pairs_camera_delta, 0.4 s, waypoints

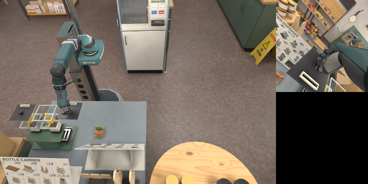R -415 106 1088, 4 65 76, 3 76 -65, 18, tips 15 30 125, 24 61 126, 6 64 125. Base. Camera 2067, -5 -64 -76

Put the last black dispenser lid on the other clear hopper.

position x=+0 y=+0 z=+0 grip=-15 thumb thumb_x=+2 thumb_y=+12 thumb_z=-3 index index_x=-2 index_y=-8 index_z=-2 middle middle_x=+0 middle_y=-4 middle_z=-2 | base forward=-107 left=-1 turn_left=+0.4
